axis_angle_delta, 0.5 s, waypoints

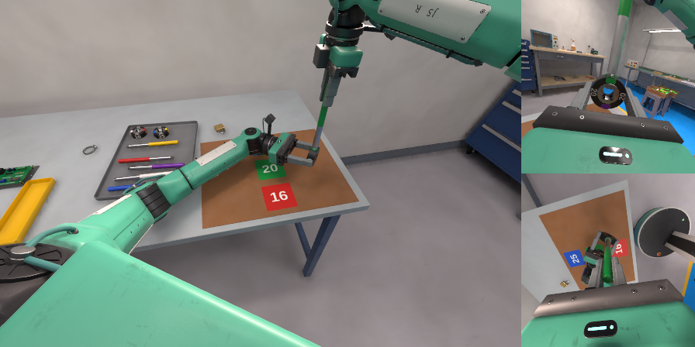R 636 67 319, 0 1 -100, -87 -50 -1, 16. L 638 70 133, -10 -99 11, -100 10 -1, 59. Camera 131 31 581, 63 25 -74, 37 -93 0

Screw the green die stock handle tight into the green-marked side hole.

right position: -0.1 -0.1 0.0; rotation: -0.01 0.01 -1.00 64.7; gripper: 0.0
left position: 0.0 0.1 0.1; rotation: -0.93 -0.17 0.34 0.3; gripper: 4.9
